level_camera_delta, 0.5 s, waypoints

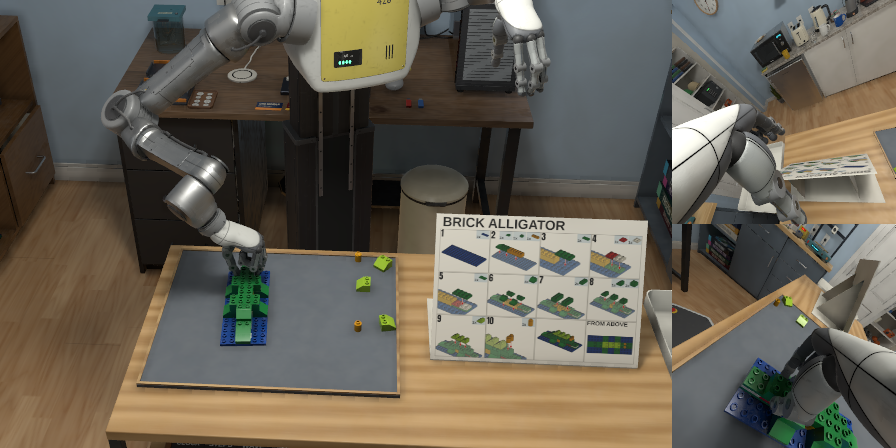R -191 1168 1442, 1 100 0, 100 -1 3, 14, tips 15 29 133, 17 71 135, 7 48 68, -11 47 60. L 325 670 1411, 0 100 0, -36 0 93, 104, tips 9 10 133, 25 -112 135, 6 -113 135, -11 -113 131. Base. Camera 1222, 0 58 81, 100 -1 0

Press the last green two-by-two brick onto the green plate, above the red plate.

R500496501500500500504t500497500i501503500m500500500r500500500 L500499501500500500500 B500500500
